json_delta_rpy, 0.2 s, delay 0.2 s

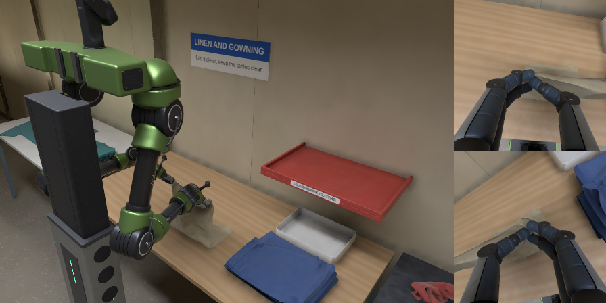R 402 -107 240, 68 0 -73, -29 -92 -26, 0, tips 0 -10 143, 12 3 146, -12 1 146. L 402 137 262, 68 0 -74, 1 -100 2, 0, tips 0 6 143, 12 -2 145, -12 -2 145. Base. Camera -524 -1007 1107, 69 58 -43, 65 -76 1

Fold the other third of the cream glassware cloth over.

{"right": {"position": {"x": 14.1, "y": -0.8, "z": -6.3}, "rotation": {"roll": 0.1, "pitch": 0.7, "yaw": 0.0}}, "left": {"position": {"x": 15.4, "y": -0.3, "z": -6.4}, "rotation": {"roll": 0.0, "pitch": 0.9, "yaw": 0.1}}}
